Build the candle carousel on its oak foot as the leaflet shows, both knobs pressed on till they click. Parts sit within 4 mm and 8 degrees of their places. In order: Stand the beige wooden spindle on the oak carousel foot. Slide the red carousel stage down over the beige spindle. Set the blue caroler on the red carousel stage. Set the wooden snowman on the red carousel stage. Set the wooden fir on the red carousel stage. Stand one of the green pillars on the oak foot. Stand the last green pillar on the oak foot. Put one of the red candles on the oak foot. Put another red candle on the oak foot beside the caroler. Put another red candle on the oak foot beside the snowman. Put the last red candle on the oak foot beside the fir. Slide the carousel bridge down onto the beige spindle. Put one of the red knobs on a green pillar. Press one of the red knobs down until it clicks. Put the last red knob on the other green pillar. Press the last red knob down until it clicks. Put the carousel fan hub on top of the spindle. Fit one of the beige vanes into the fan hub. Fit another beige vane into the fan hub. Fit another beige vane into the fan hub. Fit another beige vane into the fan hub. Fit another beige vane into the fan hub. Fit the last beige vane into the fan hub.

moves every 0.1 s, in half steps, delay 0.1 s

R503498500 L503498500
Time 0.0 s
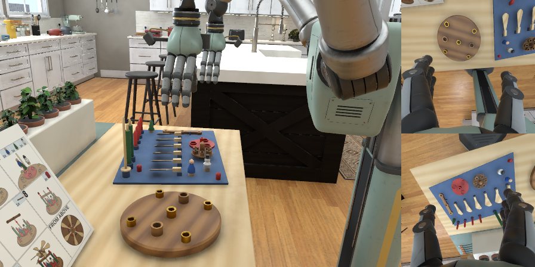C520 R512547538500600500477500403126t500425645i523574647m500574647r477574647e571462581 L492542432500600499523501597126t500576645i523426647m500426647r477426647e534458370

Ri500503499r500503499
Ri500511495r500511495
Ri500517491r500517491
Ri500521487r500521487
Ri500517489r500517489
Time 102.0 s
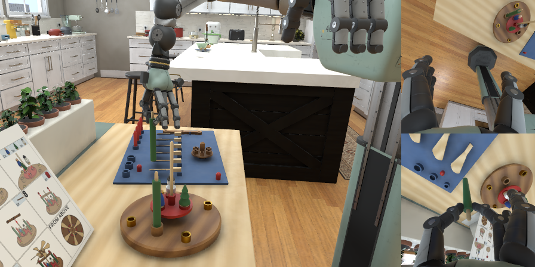C520 R468570471490598481574495433011t500484644i523579644m500513645r477578645e506474547 L538505358501600499473501596126t500576645i523426647m500426647r477426647e609426333

R569496407
R565496409
R563502415
R554508426501500498500
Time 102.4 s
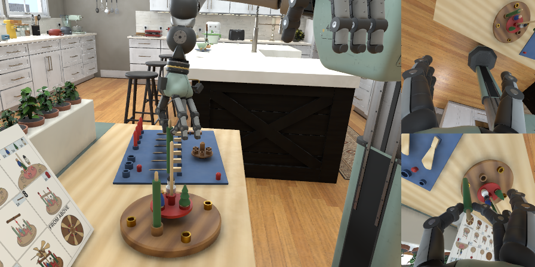C520 R482570451490598481574495433011t500484644i523579644m500513645r477578645e501474532 L538505358501600499473501596126t500576645i523426647m500426647r477426647e609426333

R540520450e489510441
R525524471
R511518489
R504510501
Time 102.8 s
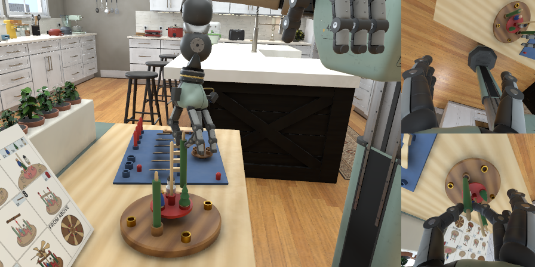C520 R491574438490598482574495433011t500484644i523579644m500513645r477578645e499476519 L538505358501600500473501596126t500576645i523426647m500426647r477426647e609426333

hold
hold
hold
hold
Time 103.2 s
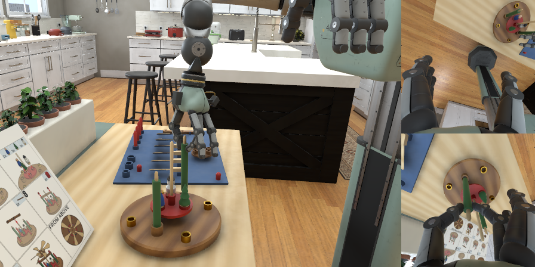C520 R491575438490598482574495433011t500484644i523579644m500513645r477578645e498477519 L538505358501600500473501596126t500576645i523426647m500426647r477426647e609426333

hold
hold
R499498504
hold
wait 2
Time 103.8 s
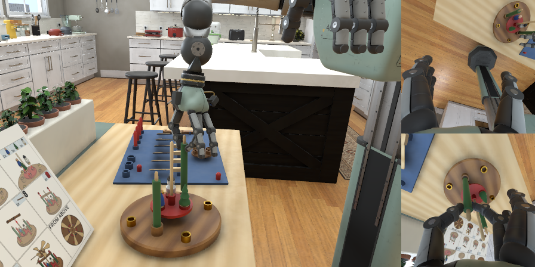C520 R491575438490598482574495433011t500484644i523579644m500513645r477578645e499477519 L538505358501600500473501596126t500576645i523426647m500426647r477426647e609426333

R502504504499500502500
R502508507498500503500
R502508507
R502504504497500500500
R502502501
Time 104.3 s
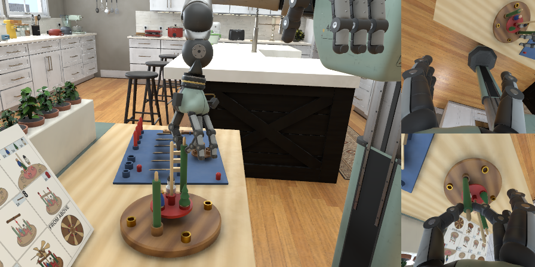C520 R491577439489598481574495433011t500484644i523579644m500513645r477578645e499478520 L538505358501600500473501596126t500576645i523426647m500426647r477426647e609426333

hold
hold
hold
hold
R504504501
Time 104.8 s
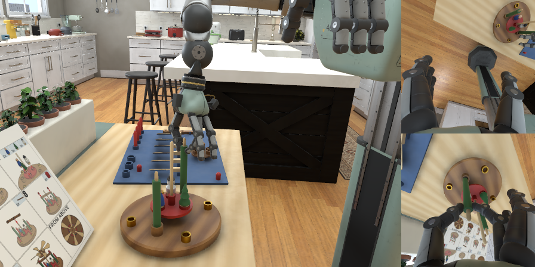C520 R491577439489597480574495433011t500484644i523579644m500513645r477578645e499478521 L538505358501600500473501596126t500576645i523426647m500426647r477426647e609426333

R506508499502500501500
R503510500
R502510501
hold
